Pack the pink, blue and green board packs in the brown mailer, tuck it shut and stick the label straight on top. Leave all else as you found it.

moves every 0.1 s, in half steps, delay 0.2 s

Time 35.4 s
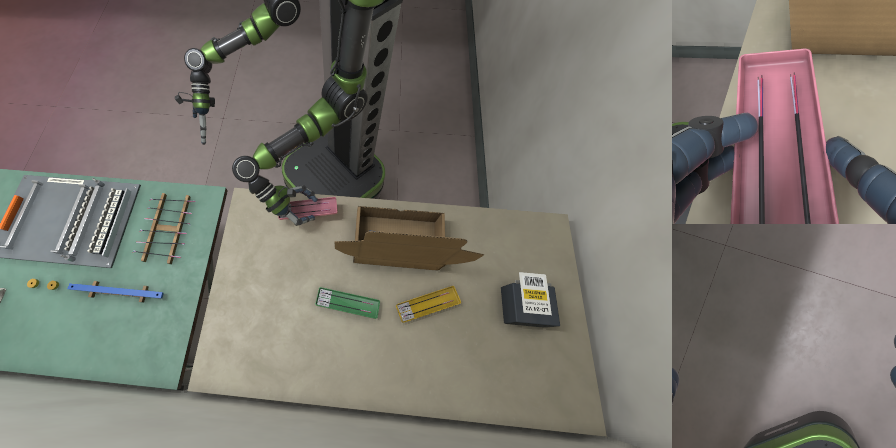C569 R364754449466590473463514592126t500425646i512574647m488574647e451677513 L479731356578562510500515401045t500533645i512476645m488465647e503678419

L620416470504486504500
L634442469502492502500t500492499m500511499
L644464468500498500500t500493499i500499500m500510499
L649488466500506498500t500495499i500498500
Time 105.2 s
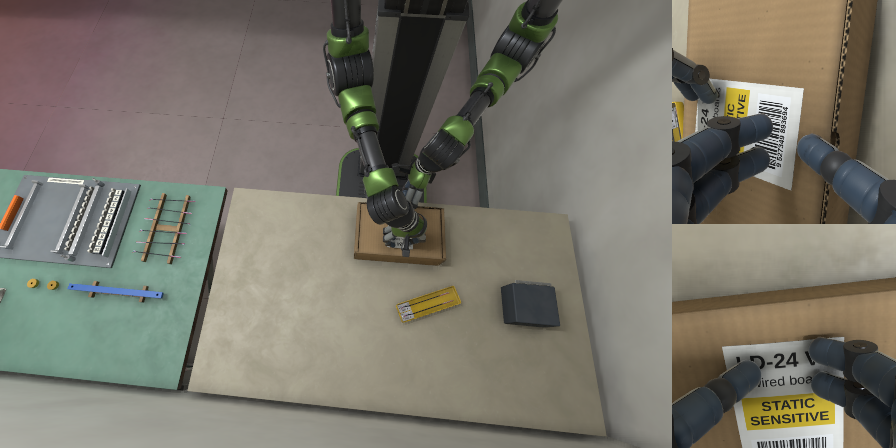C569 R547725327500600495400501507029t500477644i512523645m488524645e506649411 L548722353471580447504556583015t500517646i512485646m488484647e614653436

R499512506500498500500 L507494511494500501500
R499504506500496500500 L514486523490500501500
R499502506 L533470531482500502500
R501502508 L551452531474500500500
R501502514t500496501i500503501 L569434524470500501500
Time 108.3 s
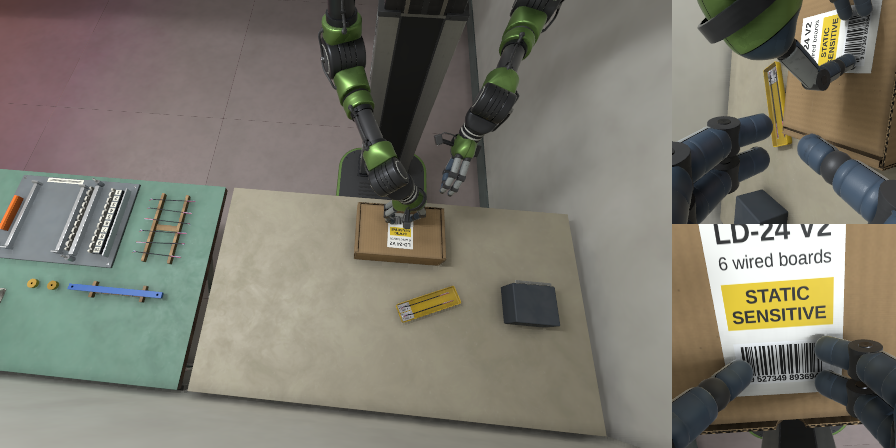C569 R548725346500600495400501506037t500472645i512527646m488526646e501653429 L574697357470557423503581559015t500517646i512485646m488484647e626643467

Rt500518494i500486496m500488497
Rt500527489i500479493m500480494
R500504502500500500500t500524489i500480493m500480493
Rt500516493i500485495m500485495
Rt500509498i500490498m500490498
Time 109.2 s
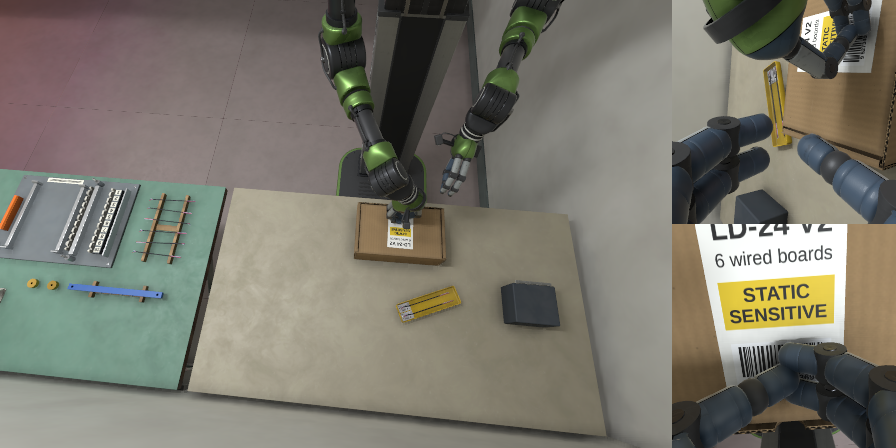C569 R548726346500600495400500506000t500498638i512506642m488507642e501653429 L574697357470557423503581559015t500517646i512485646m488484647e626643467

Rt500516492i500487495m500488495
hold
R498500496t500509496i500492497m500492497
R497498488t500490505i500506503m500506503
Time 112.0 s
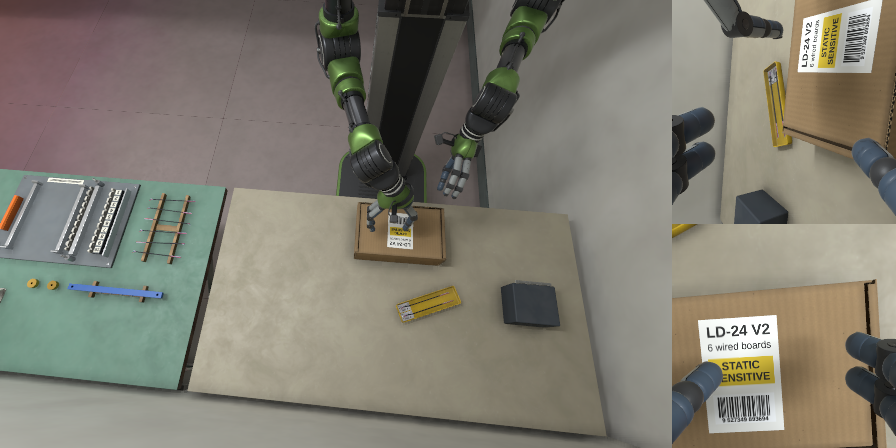C569 R533709335499593464400501505084t500449646i512549648m488550647e498653436 L574697357470557423503581559090t500554646i512447647m488447647e627643467

R420490546458502504500m500502500
R452496527
Ri500501500
hold
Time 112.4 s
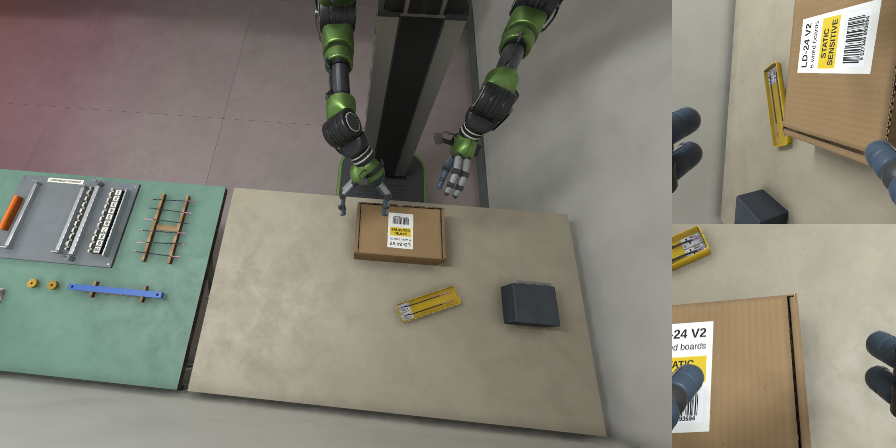C569 R517706344497579438400501505099t500441645i512557647m488558646e497649463 L574697357470557423503581559100t500559645i512442646m488442647e626643467

hold
hold
hold
hold
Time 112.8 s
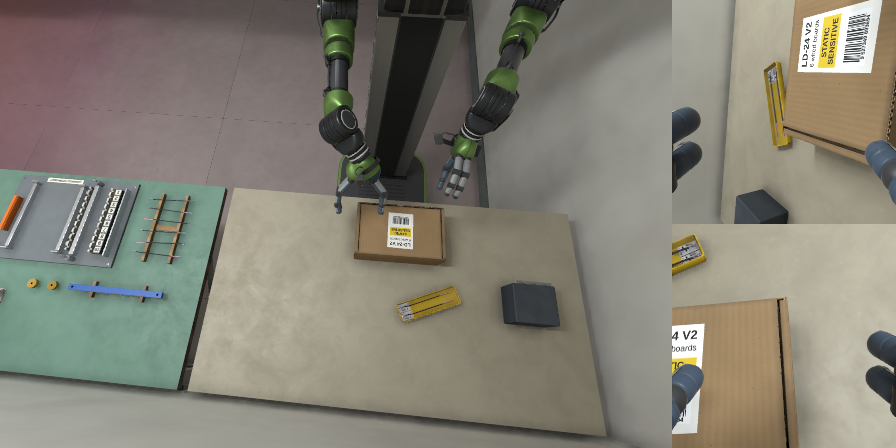C569 R515706345497577436400500506100t500441645i512558647m488558647e498648466 L574697357470557423503581559100t500559645i512442646m488442646e626643467

hold
hold
hold
hold
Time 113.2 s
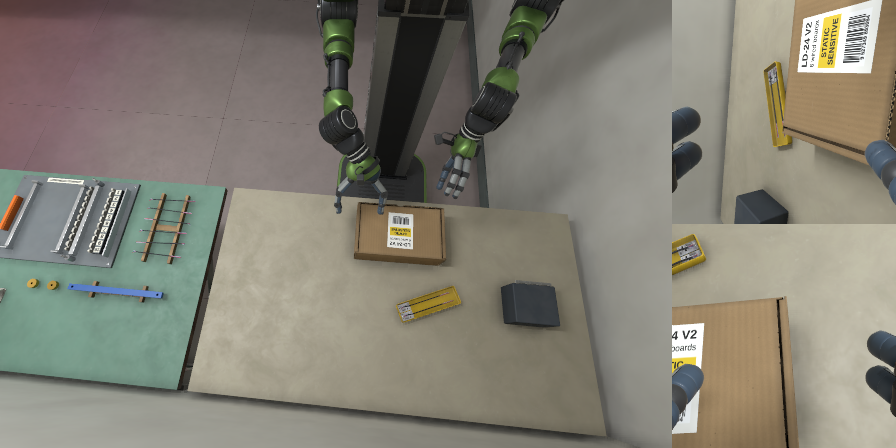C569 R515706345497577436400500506100t500441645i512558647m488558647e498648466 L574697357470557423503581559100t500559645i512442646m488442646e626643467

hold
hold
hold
hold
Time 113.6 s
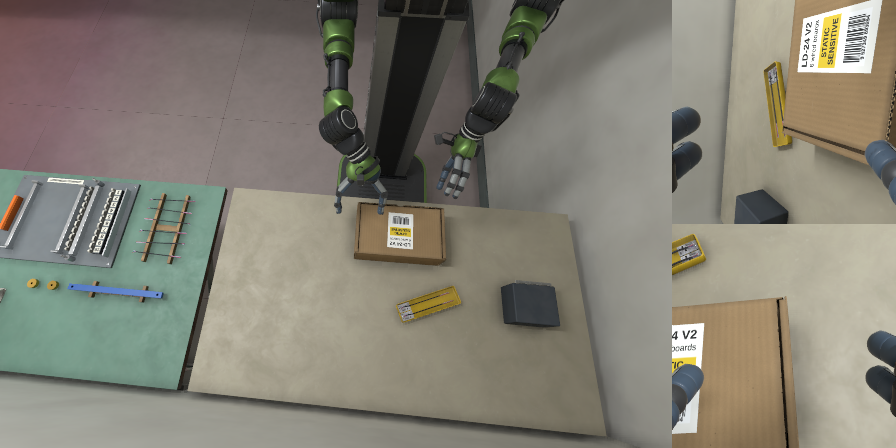C569 R515706345497577436400500506100t500441645i512558647m488558647e498648466 L574697357470557423503581559100t500559645i512442646m488442646e626643467

done
